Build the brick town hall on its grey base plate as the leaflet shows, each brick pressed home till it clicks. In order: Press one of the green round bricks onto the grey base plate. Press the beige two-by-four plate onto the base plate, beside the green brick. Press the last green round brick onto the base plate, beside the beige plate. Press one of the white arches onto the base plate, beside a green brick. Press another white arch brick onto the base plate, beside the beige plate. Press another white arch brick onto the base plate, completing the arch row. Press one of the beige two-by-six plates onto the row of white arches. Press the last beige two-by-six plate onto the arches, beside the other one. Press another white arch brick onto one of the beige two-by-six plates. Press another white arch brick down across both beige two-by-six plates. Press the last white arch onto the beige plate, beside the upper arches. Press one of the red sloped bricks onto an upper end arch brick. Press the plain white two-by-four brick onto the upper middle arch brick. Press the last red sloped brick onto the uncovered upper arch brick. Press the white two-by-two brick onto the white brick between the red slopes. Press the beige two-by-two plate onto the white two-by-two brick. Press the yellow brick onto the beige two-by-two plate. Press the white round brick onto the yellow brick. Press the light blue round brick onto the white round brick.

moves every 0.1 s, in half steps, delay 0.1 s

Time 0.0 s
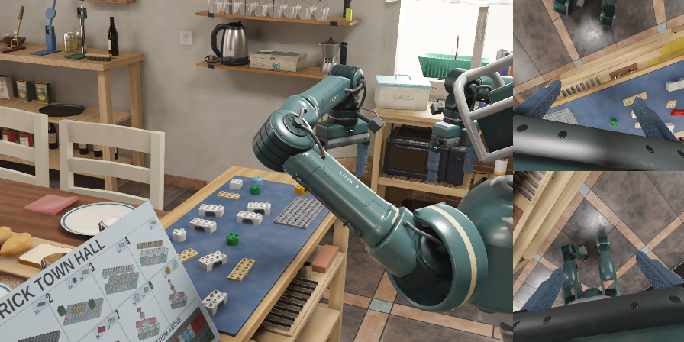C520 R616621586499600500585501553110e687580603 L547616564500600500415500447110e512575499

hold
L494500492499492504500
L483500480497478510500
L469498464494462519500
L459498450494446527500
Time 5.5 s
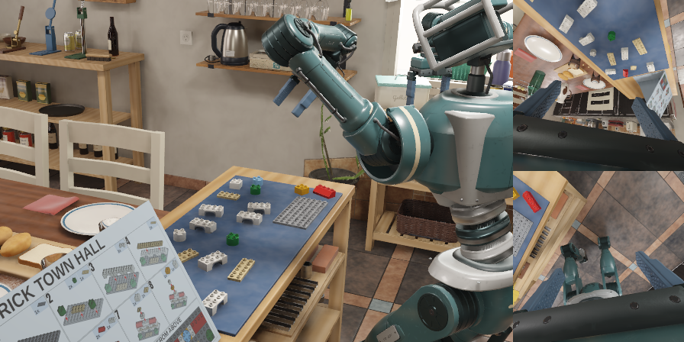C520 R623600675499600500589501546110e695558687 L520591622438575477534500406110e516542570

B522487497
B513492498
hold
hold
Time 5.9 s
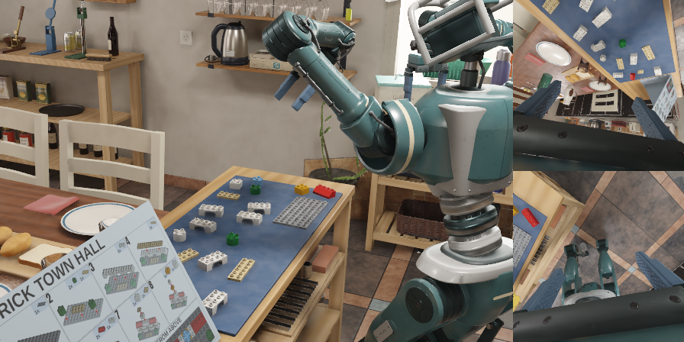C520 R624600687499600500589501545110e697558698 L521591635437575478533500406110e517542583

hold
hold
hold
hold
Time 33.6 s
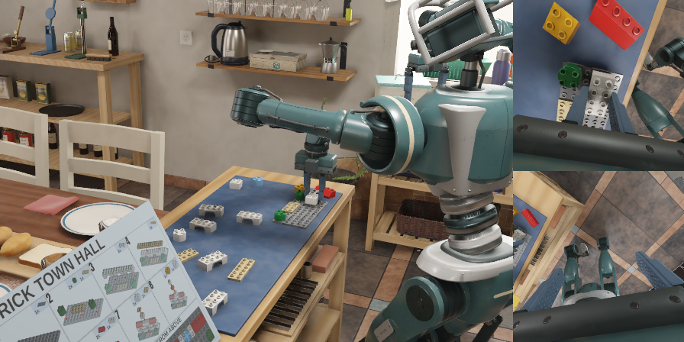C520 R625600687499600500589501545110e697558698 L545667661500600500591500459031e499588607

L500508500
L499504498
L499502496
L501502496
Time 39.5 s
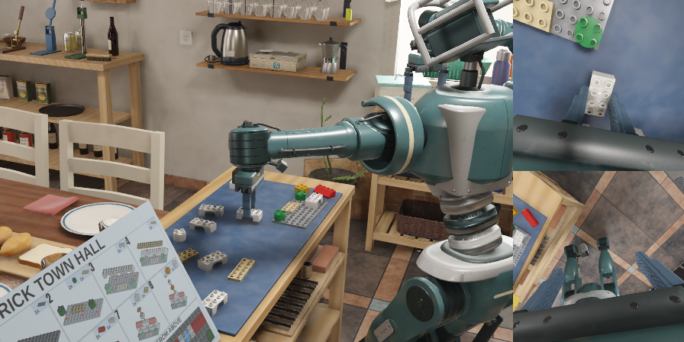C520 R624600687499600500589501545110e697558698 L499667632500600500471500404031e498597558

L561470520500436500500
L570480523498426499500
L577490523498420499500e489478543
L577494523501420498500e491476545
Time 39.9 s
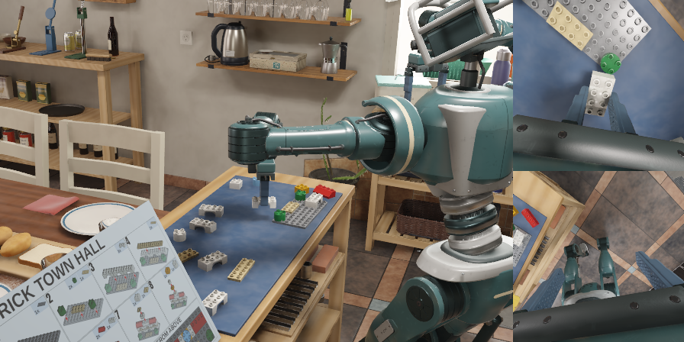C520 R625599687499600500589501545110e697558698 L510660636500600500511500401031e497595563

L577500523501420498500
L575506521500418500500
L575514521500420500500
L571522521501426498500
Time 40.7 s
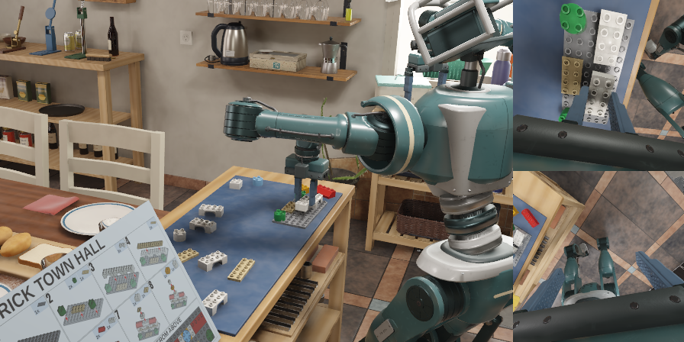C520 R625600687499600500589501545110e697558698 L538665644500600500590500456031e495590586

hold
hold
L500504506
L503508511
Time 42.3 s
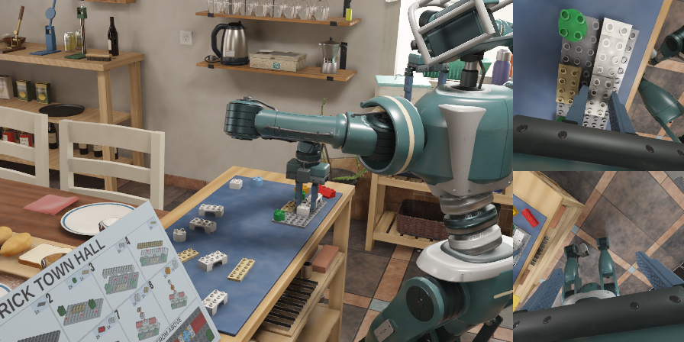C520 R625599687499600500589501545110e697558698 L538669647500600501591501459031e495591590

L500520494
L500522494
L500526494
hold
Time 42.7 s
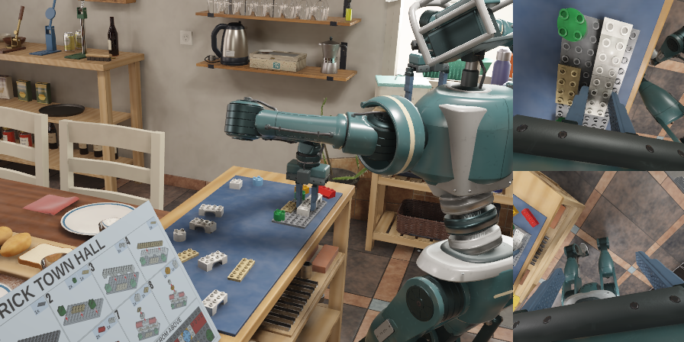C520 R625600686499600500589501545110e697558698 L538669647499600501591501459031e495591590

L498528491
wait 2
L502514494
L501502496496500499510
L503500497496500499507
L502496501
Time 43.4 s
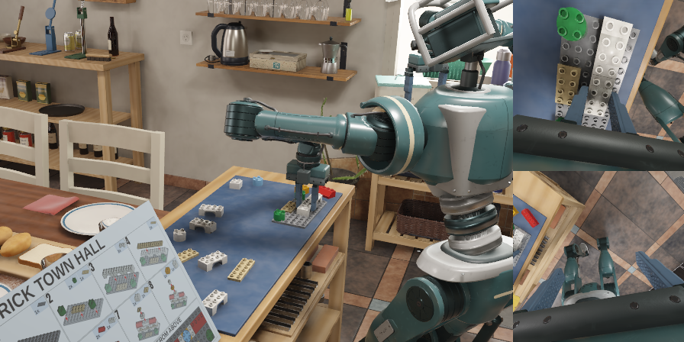C520 R625600687499600500589501545110e697558698 L538670647500600500591500459037e495592590

hold
L499496502
L500478500e500488494
L494460500501504498505e501480484
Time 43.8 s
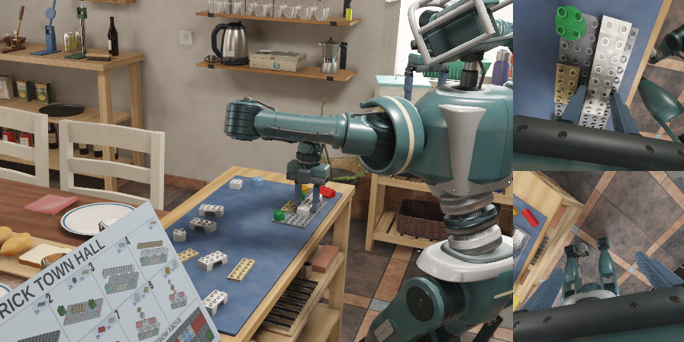C520 R625599687499600500589501545110e697558698 L538669647500600500591500459038e495591590

L465462500502522501500
L430474498502540501505
L399484495500556500500
L382490496500568500500
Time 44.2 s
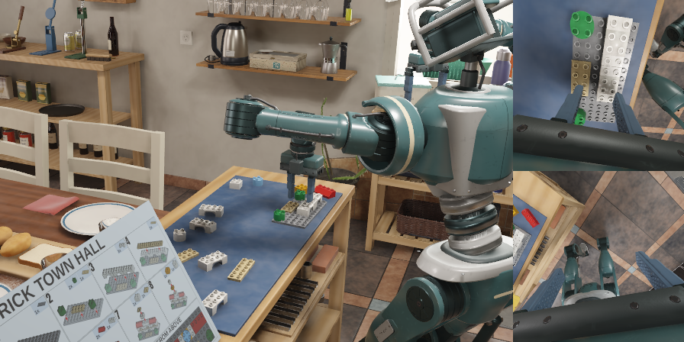C520 R625599687499600500589501545110e697558698 L532662647500600500584500446048e495589583

L376494496500572500500
L375498493499574502500
L373500493499574502500e503502476
L373502493499574502500e502498488
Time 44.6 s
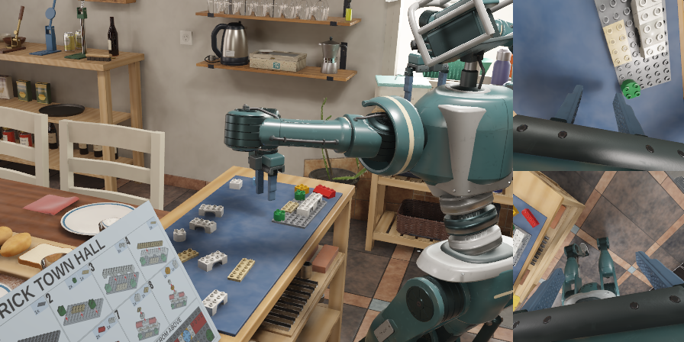C520 R625599687499600500589501545110e697558698 L506660645501600500549500413048e495592572

L376504496502572501500e500498500
L385508494502568501500
L409512496499554502500
L438514498499538502500
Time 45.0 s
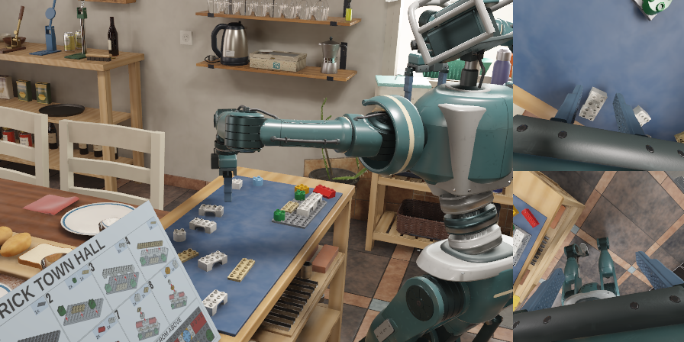C520 R625600687499600500589501545110e697558698 L481661644501600500500500400048e495592571

L468510501499520502500
hold
hold
hold
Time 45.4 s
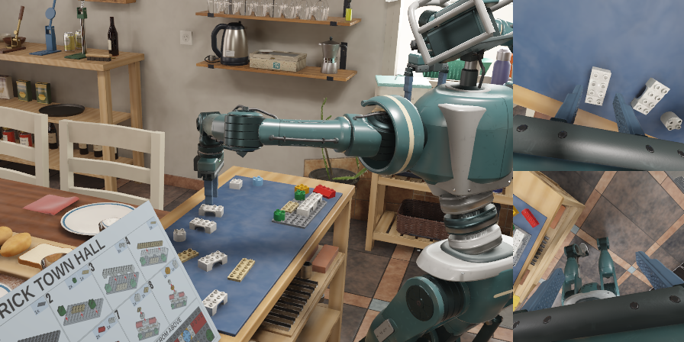C520 R625600687499600500589501545110e697558698 L473663643501600500483500401048e495592573

hold
L499514502
L498528501
L498536499
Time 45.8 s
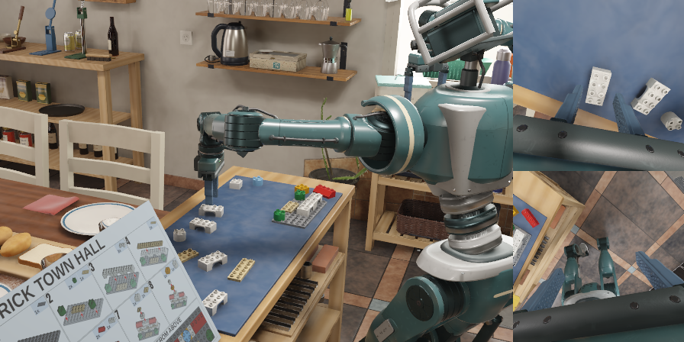C520 R625599687499600500589501545110e697558698 L473663643500600500483500401048e495592573

L500532500502500501497
L500524500
L500514500
L500506500500500500460
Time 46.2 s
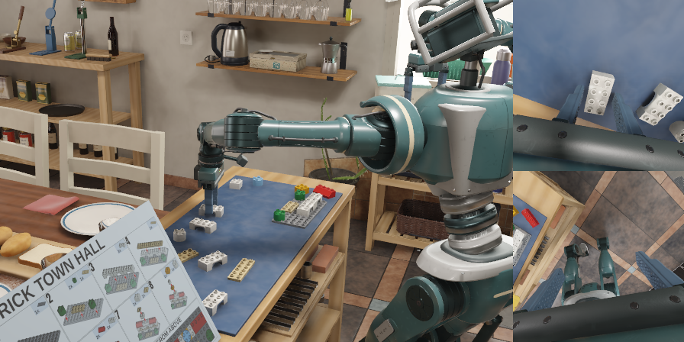C520 R625599687499600500589501545110e697558698 L473670644500600500483500401045e495594575

L500502500500500500460
L500500500500500500464
hold
hold
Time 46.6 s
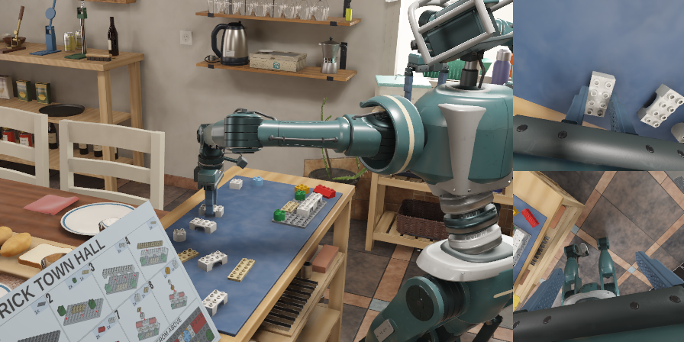C520 R625600687499600500589501545110e697558698 L472671644500600501483501401031e495594575

L500496500
L500478500
L507460498500496500500
L538458493500476500500
L574468485500452500500
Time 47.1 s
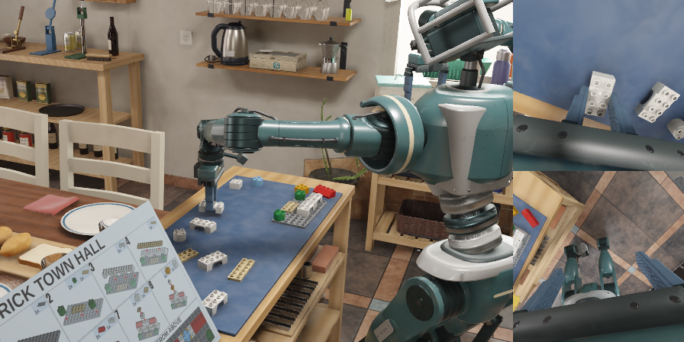C520 R624600687499600500589501545110e697558698 L473666643500600500484500401031e495593573

L603478477498434499500
L621484472499424498500
L628488472501418498500
L630492472501416498500
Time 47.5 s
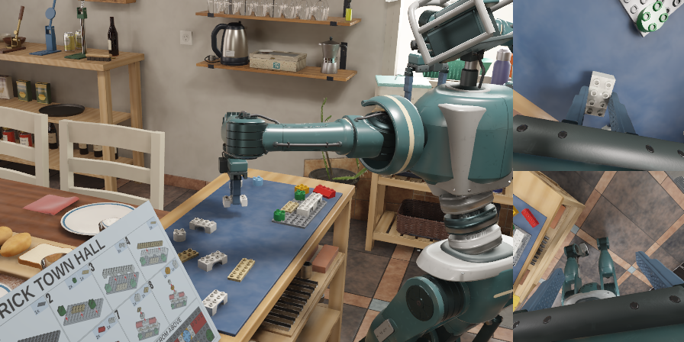C520 R625600687499600500589501545110e697558698 L492661639500600500526500404031e497594565

L630496470499416498500
L628498470499418498500
L614506474499426498500e498492514
L592516478499440498500e496488522
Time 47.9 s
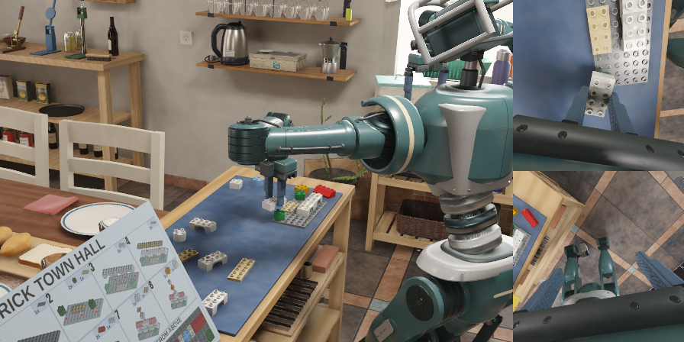C520 R625600687499600500589501545110e697558698 L519660633499600500576501435031e497595561

L556528488499464498500e494494521
L523534494
L502524499
hold
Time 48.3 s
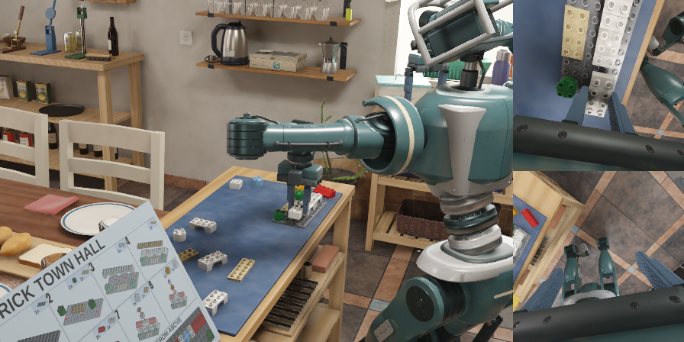C520 R625600687499600500589501545110e697558698 L531665630500600500591500459031e496594566

L500502500
hold
L499502502
L499506510
L497510516
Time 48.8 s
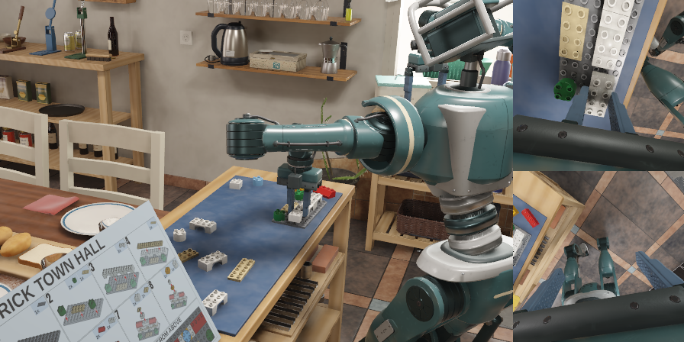C520 R625599687499600500589501545110e697558698 L531667630500600500591500459031e496594566

L498512514
L500510506
L504504501
L504504499
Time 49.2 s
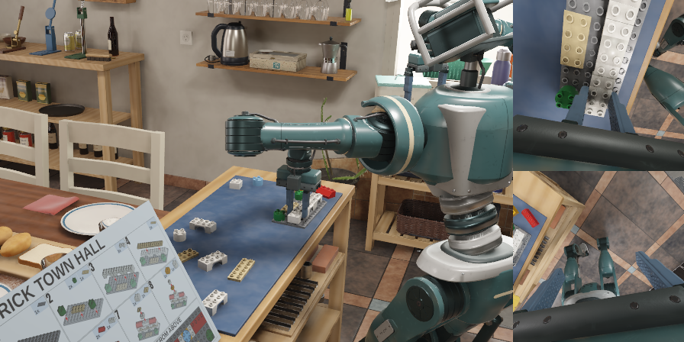C520 R625600687499600500589501545110e697558698 L531668633500600500591500459031e496594569

L507504498
hold
L502504499
L498504499
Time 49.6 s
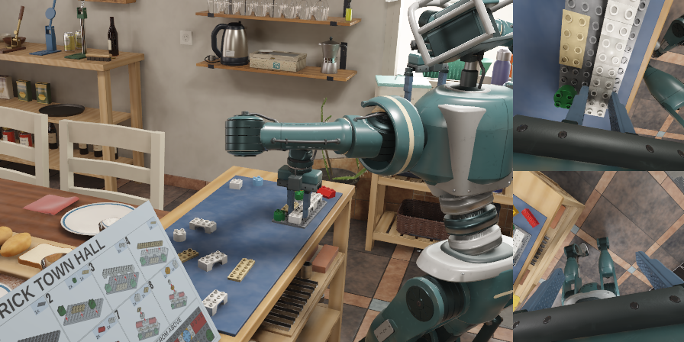C520 R625600687499600500589501545110e697558698 L532669633500600500591500459031e496594570

L498508499
L499512498500500500500
L497516497
L497518495
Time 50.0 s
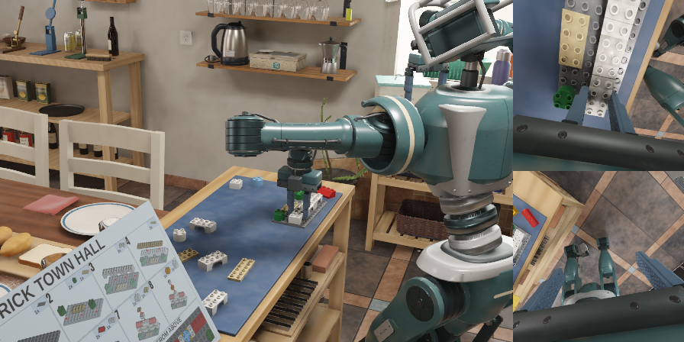C520 R625599687499600500589501545110e697558698 L531669633500600500591500459031e496594569

L497520495
L497524495
L497526495
L497528495
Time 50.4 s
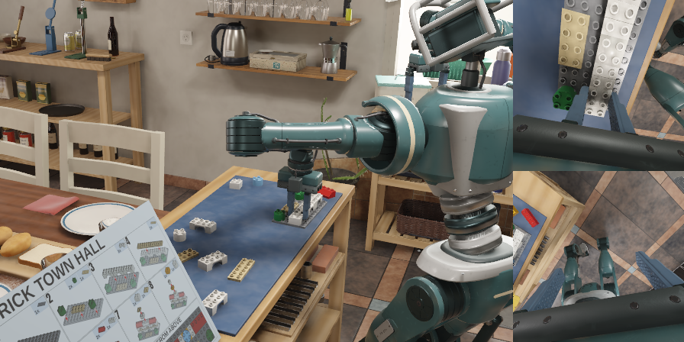C520 R625600686499600500589501545110e697558698 L531669633499600501591501459031e496594569

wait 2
L497514497
L498504499499500498510
L500500500499500498507
L500500500
hold
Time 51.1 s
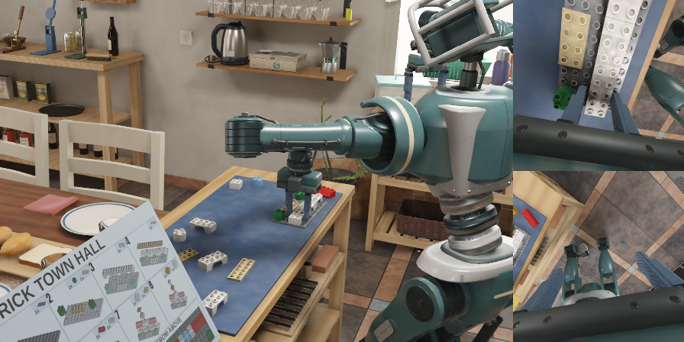C520 R624600687499600500589501545110e697558698 L531670633500600500591500459038e496595569

L500496500
L500478500
L497460497500500500504
L479460473
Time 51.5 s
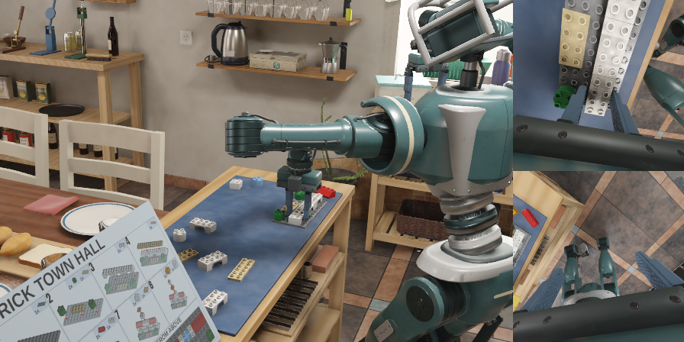C520 R624599687499600500589501545110e697558698 L531668633500600500591500459038e496594569

L460472446499498502506
L445484421
L437490406500496500500
L435494397e590562362
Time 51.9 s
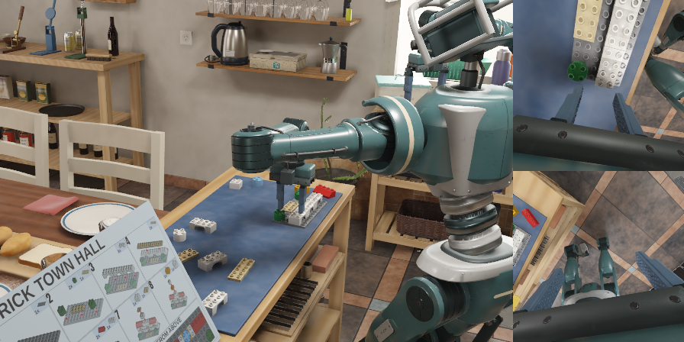C520 R625599687499600500589501545110e697558698 L524661623500600500592500460047e501599551

L436496393499496502500
L438498394
L439500390498496501500e602534418
L442500388e597524435
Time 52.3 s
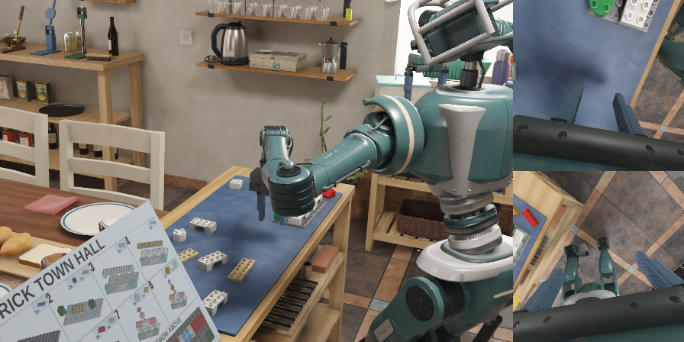C520 R625599687499600500589501545110e697558698 L511660601500600501593500462047e522610526

L446502388498496501500e590500444
L450504389e579478453
L455506394498496501500
L464510418
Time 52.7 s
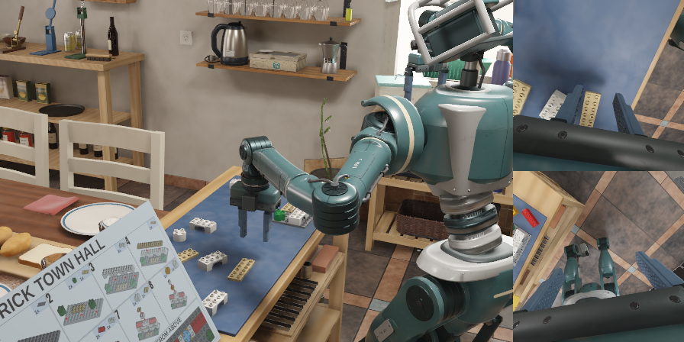C520 R625599687499600500589501545110e697558698 L501661577500600500594500465047e541611514

L478512443
L488508471
hold
hold
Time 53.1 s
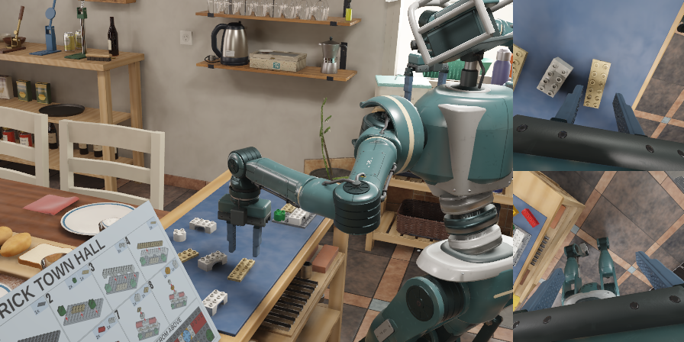C520 R625599687499600500589501545110e697558698 L495662564500600500594500466047e548609510

hold
L498520499
L495538496e502512501
L495546496
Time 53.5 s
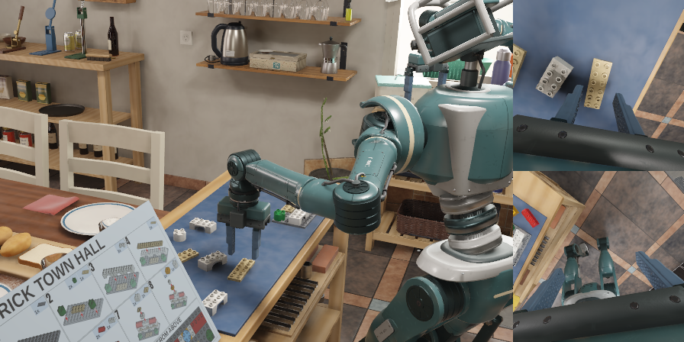C520 R625599687499600500589501545110e697558698 L495665564500600500594500466047e548609510

L498544499502500501497e500500500
L500530500e498490499
L500516500500500500460
L500506500500500500460
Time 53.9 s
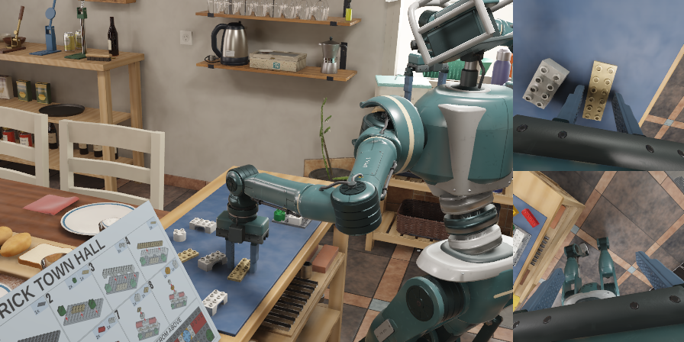C520 R625599687499600500589501545110e697558698 L494673564500600500594500466040e548610511

L500502500500498500465
hold
L500498500500500500500
L502480501
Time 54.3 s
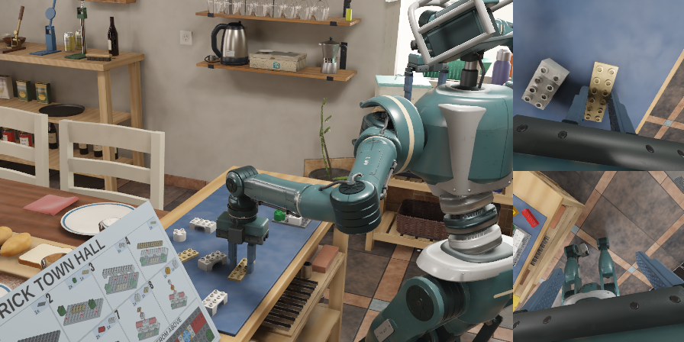C520 R625600687499600500589501545110e697558698 L494673564500600500594500467031e547610511

L505460506
L516458536e484496506
L531470576500502500500e459506517
L547480608e435504528
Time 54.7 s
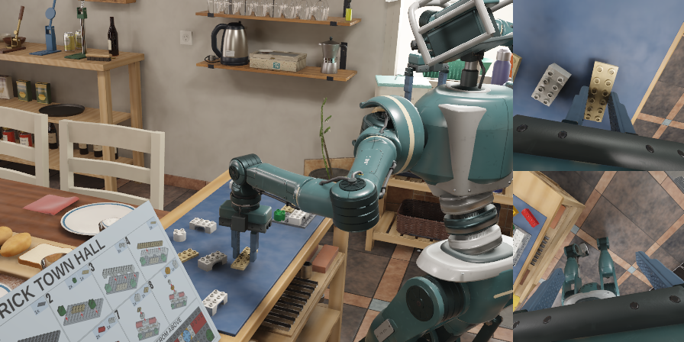C520 R625600687499600500589501545110e697558698 L497666569500600500594500466031e547608511

L555486621500504500500e414498543
L562490627e396492561
L561494629501502498500e385486578
L564496628501502498500e381478598
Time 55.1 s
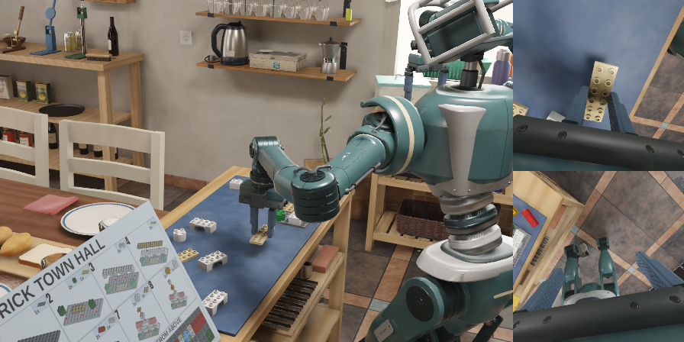C520 R625600687499600500589501545110e697558698 L508663594499600499593501464031e529608519

L564494626502504499500
L567494625502504499500
L569496625
L569498625501502498500
